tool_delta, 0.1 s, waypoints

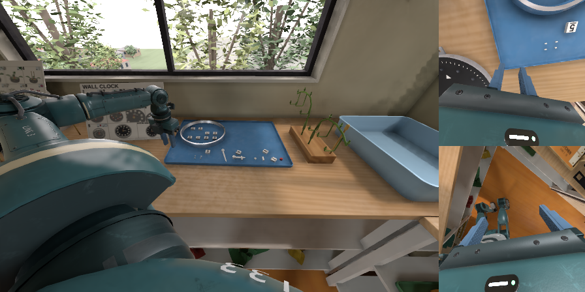R 447 86 -81, 0 100 0, 71 0 -71, 110. L -215 391 518, 0 100 4, 91 2 -42, 30. Base. Head 45 38. Camera 490, 0 62 79, 100 0 0

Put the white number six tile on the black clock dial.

R500500500 L531509501500501492500 B500500500
